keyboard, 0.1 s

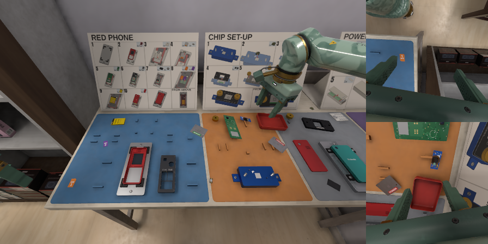R 303 363 398, -2 100 0, -31 0 95, 60. L -409 327 132, 0 100 -1, -99 1 17, 110. Base. Head 0 48. Camera 447, 0 74 67, 100 0 0

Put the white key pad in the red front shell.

R> d20 w8 e3
